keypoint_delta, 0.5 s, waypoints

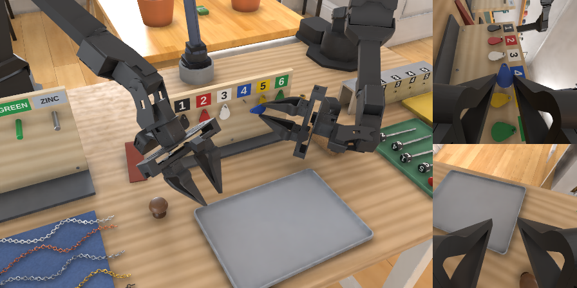R -9 462 422, 48 77 -42, -67 2 -74, 35. L 105 443 634, -92 -7 38, 13 -99 11, 23. Camera 558, 0 64 77, 100 -1 0

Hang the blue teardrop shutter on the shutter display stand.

R500500500500500500500500500 L492504505509495515507486520
